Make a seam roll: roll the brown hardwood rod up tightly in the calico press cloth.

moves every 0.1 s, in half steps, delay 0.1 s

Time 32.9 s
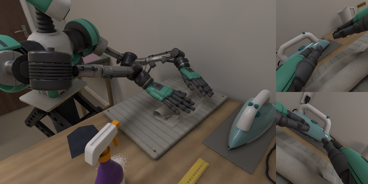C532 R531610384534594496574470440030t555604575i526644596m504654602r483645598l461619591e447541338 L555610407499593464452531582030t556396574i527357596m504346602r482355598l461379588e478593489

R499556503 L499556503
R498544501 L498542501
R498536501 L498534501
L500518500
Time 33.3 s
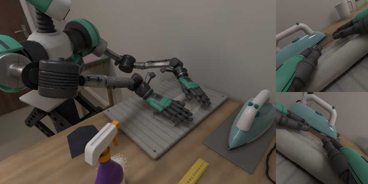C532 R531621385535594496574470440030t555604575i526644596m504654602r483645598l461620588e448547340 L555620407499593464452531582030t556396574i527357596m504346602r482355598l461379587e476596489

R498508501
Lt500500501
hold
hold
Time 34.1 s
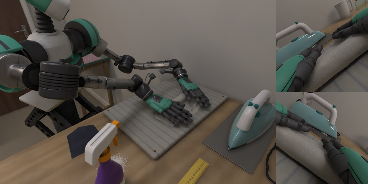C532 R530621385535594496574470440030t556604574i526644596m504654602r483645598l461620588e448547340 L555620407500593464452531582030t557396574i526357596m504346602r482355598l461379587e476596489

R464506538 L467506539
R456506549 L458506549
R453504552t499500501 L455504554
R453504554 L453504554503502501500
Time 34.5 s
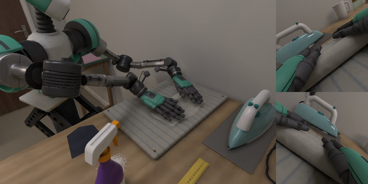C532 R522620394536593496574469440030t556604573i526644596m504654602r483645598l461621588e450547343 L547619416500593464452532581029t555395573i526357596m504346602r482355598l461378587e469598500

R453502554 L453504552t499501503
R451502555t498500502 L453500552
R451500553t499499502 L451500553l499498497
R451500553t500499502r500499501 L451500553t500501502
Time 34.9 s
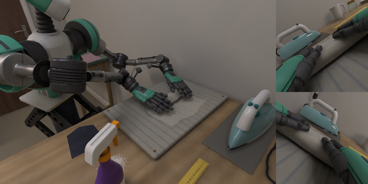C532 R512619405536593495574468440030t556604574i526644596m504654602r483647595l461621588e452547349 L537619428500593464452532582030t555396575i526357596m504346602r482355598l460378586e460598512

R453500552t499500501e507524525 L452498551t501501501l500499499
R458500549r499497503e503540520 L456498545t501500499l500498497
R474502528501500502500t501500499e501536508 L471502525501502502500t500499499l501499498
R501508497498500501500m500498501r499496504e499518496 L501508496498502501500l501498497
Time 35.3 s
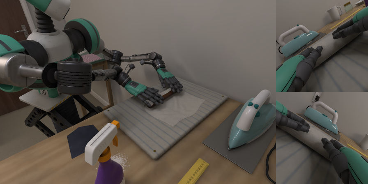C532 R504618414536593494573468440031t556604575i526644596m504655601r482647595l460621588e452552353 L529618436501593464452532582030t556396575i526357596m504346602r483354596l459377585e452595521

R526512472497500499500r500496504l500502496 L526512470496502499500l502499498
R540512456496500495500t499500500r500496504l501500499 L539512455495500498500r499502502l502501498
R544512451494500494500i500499501r500497504l500503495 L542512449494500496500l502500498
R544510451494500494500m500501500l500503496 L542510449494500494500r499502502l500499497
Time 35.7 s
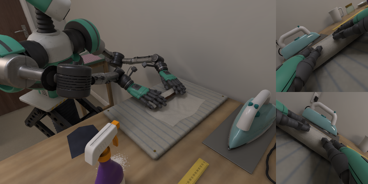C532 R511620406539592490572463442030t556604574i526644596m504653602r483644598l461620589e452552350 L536620428503592460453537580029t556396574i526357596m504346602r482355597l461378584e457599513

R544508449494500496500l499503496 L544508451494500494500l500501502
R545508446 L546508450496500495500r500500501
R547508446497500499500r500501499l500499501 L548506449499500496500r500499500l500501503
R547506446497500499500t499499503r500502498 L545506448l499499500
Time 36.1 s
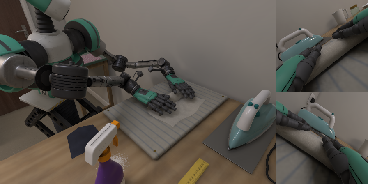C532 R519620397542590488571459443029t556604572i526643597m504654602r482642600l461621588e451551347 L544620419506590456454541579029t556395573i526357596m504346602r482355598l461378586e462601505

R544506449496500499500r500502498l499502497 L544506451499500498500t499501503r501500499
R539506453t498499504l499504495 L540506456499500496500l500499499
R528500465497500499500r500501499 L529498469l500499498
R514484480 L516486484t501501501r500501500
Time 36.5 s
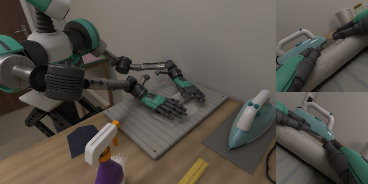C532 R528620388543589486571457444030t557603575i526643597m504654602r482644598l460620589e450550344 L553619410507589455455543578030t556396575i526357596m504346602r483357600l460377585e469600494

R498476501497500499500t499500501 L499476503497498499500r500501500
R479474524494500496500 L479472524494498494500r499497496l500499499
R458484544491500493500t500501499 L458482544490500491500t500500499
R444496560488500489500 L444496560488502489500t499499499
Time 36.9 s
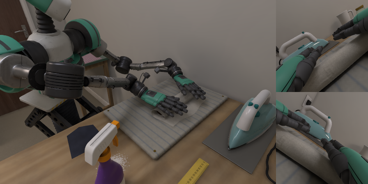C532 R525616391546587483569453445031t555603576i526643597m504654602r482645597l460621588e450548345 L550615413511587452456547577031t557397575i526357596m504346602r483359602l460377586e466601499

R447510561488500489500 L446510559488502489500l499499498
R461524545491500493500t500500499e509534539 L461524545491500493500
R479530524494500496500e503548520 L477532525494500496500
R492534507e498546507 L491534510l500499499
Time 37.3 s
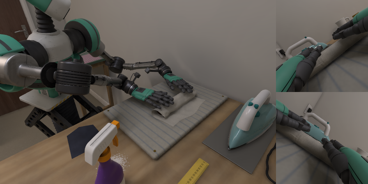C532 R517619400551583477566445449030t555604575i526643597m504654602r482645597l460621588e452554352 L541618423516583446460555573030t556396575i526357596m504346602r482358602l460378587e454604507

R504530494e498530501 L504530494
R520514478500500500500l501499500e497508491 L518522479r500499498l500499498
R532510465l501500500 L530516464l500499499
R541506454l501500499 L541512454r500504503l501500500
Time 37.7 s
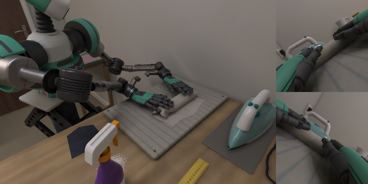C532 R519622397552582476565444450031t555603575i526644596m505655601r483648594l461620589e451557351 L545620419518582445461557572030t556396575i526357596m504346602r483354596l459376584e457605503

R545504448m500498502r500497504l499504495 L545510448r500501500l501499498
R547502448r499496505 L545508446r500502500l500500499
R547500448r499496505 L545508448r500504503l500501501
R547502446t502499501m500500499r499496505l500502497 L545504448r500502499
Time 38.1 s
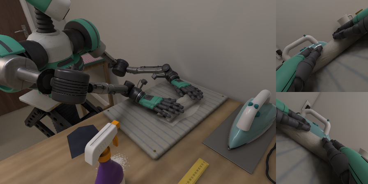C532 R527621388552582476566444450029t555604573i526643597m505653603r482646597l460621587e451555347 L552621410516582446460556573029t556396574i526357596m504346602r483355597l460376583e463604495

R547500446t500500501m500501499r500497503l500499500 L545500448r500499499
R547500446t499499502r500499500 L545500448r500499500
R547500446503500503500t499499503r500501498l499502497 L548500449503500501500r500501502
R547502446504500505500t498499503r500502497l499504495 L548500449505498502500t499501503r500499500
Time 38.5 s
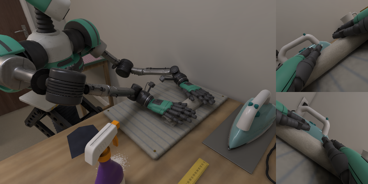C532 R538620376552583477566445449029t556605572i526643597m505654602r482643599l461619590e449553343 L563619398515583446460555573029t556395573i526357596m504346602r483356598l460377585e474599480

R545502446505500507500t499499504r500502498 L546502450508498506500r500499499
R540504452507500508500t498499503 L542504456508500506500t500502503
R531508462t497499503 L533508467508500504500t498501502
R517510477t499500501 L519510481
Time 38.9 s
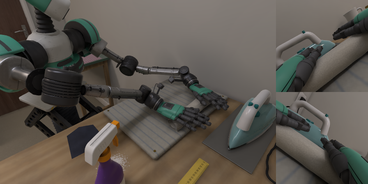C532 R546619368548585480568449447031t556603576i526643597m505654602r482645597l460621588e448552341 L571618390512585449458551575030t555397576i526357596m504346602r483355597l460377585e482589469

Rt499500500
Lt501500499
Rt499501500
L501510497t502500499
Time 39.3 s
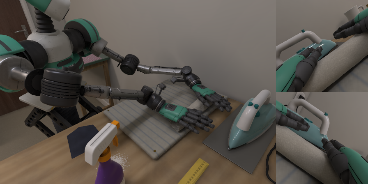C532 R546619367548585481568449447030t554603576i526643597m505654602r482645597l460621588e448552340 L571618389512586450458550575030t554397575i526357596m504346602r483355597l460377585e483588468

Rt500500499
R502510495t500500499 Lt501500499
R502506495t501500499 L501506497
R503504497 L503502497
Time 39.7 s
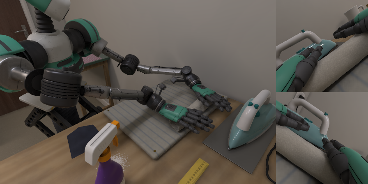C532 R546619367548585481568450447030t555604574i526643597m505654602r482645597l460621588e448552340 L571618389512586450458550576030t555396574i526357596m504346602r483355597l460377585e483589468

R504500499 L504500499t501500500
R504496499 L502496499
R503494497l500499501 L502492499
R502482499l500502497 L502482499t499499500
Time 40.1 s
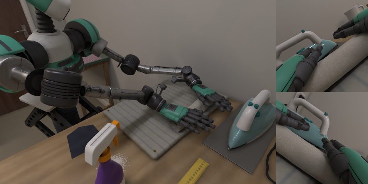C532 R547618366548586480568450447030t555604574i526643597m505654602r482645597l460620589e448552340 L572618389512586450458550576030t557397574i526357596m504346602r483355597l460377585e483588468

R500464500 L500464500
R495444504 L495446504
R488430513 L487430511
R474430528 L474432528t501500500
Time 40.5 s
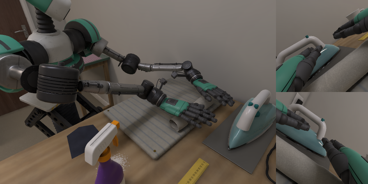C532 R546610367548585480568449447030t555604574i526643597m505654602r482645597l461620588e447548339 L571609389512586450458550576029t556396574i526357596m504346602r483355597l460377585e483588470

R458442549 L456442549e485518573
R446452563 L443454562
R440456570 L438456566
R445462561501500502500 L444462560t498500501
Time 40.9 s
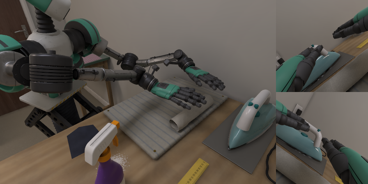C532 R537598377548585480568449447030t555604574i526643597m505654602r482645597l461621588e446540337 L562598400513586450458550575030t557396574i526357596m504346602r483355597l460377585e480591483

R457470547 L457470547
R473482531 L472482529
Lt499499500
L499498503
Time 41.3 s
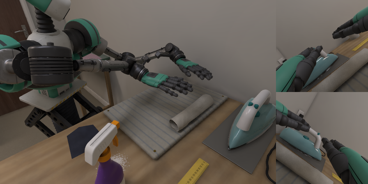C532 R529593386548586480568450447030t555604574i526643597m505654602r482645597l461621588e447536340 L554592408513586450458550575030t555396575i526357596m504346602r483355597l460377585e475593495

hold
Lt498499500
Lt496499500
hold
Lt501500500
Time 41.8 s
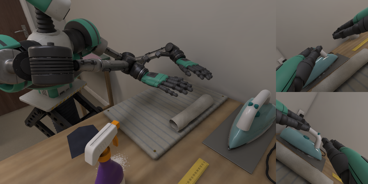C532 R529593386548586480568450447030t555604574i526643597m505654602r482645597l461621588e447536340 L554592408512586450458550576029t553395574i526357596m504346602r483355597l460377585e475593495

Lt503501500
hold
hold
hold
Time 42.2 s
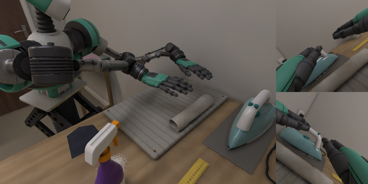C532 R529593386548586480568450447030t555604574i526643597m505654602r482645597l461621588e447536340 L554592408512586450458550576029t555396574i526357596m504346602r483355597l460377585e475593495

hold
hold
hold
hold
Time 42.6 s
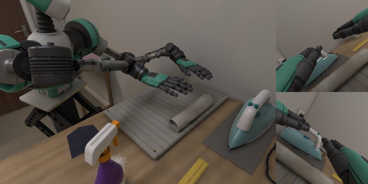C532 R529593386548586480568450447030t555604574i526643597m505654602r482645597l461621588e447536340 L554592408512586450458550576030t555396574i526357596m504346602r483355597l460377585e475593495

done
